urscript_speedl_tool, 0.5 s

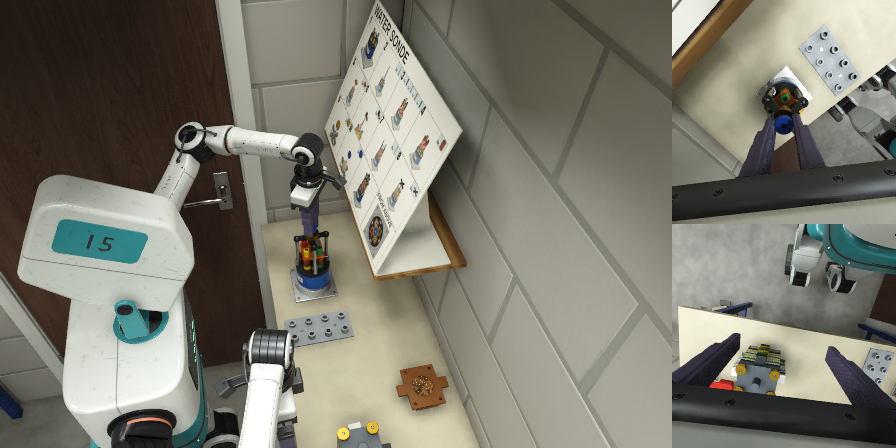R -98 992 437, 0 100 0, -25 0 97, 128. L -60 1014 969, 0 100 0, -35 0 -94, 26. Base. Camera 1254, 0 72 70, 100 -1 0

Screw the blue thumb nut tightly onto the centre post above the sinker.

speedl(in_tool([0.000, 0.000, 0.000, 0.00, 0.00, 0.00]), a=5) # right
rq_move(0) # right
speedl(in_tool([-0.001, -0.002, 0.000, -0.01, 0.00, 2.04]), a=5) # left
rq_move(255) # left
set_base([0.000, 0.000, 0.000])
